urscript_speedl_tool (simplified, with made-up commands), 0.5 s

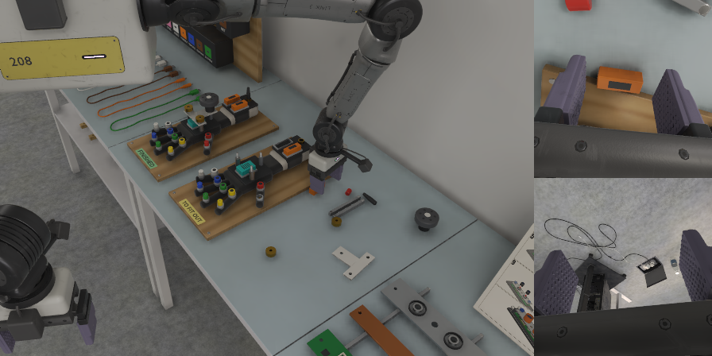R -295 622 386, 0 100 0, 99 0 12, 94. L 148 909 1005, 1 100 0, -68 0 -74, 62. Base. Camera 958, 0 67 74, 100 1 0

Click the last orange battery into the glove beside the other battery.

right: speedl(in_tool([0.000, 0.000, 0.000, 0.00, 0.00, 0.00]), a=5)
right: rq_move(0)
left: speedl(in_tool([-0.002, 0.002, 0.049, 0.00, 0.00, -0.02]), a=5)
left: rq_move(87)
set_base([0.000, 0.000, 0.000])
